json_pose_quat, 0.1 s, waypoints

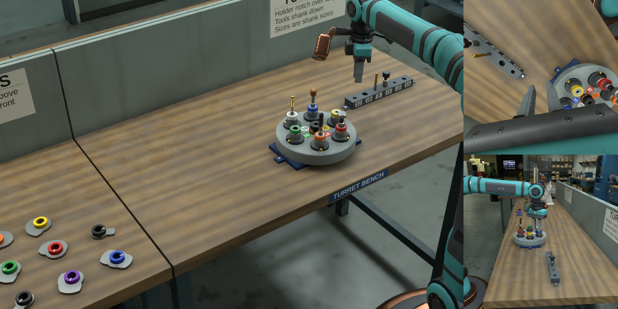R 647 -72 161, 0 1 -100, -87 50 0, 21. Base. Camera -675 1038 1102, 72 -37 -59, -47 -88 -3
{"arm": {"position": [0.647, -0.072, 0.161], "rotation": [0.003, -0.501, 0.865, 0.002], "gripper": 0.021}, "base": [0.000, 0.000, 0.000]}

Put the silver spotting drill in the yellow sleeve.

{"arm": {"position": [0.703, -0.175, 0.137], "rotation": [0.003, -0.501, 0.866, -0.001]}}
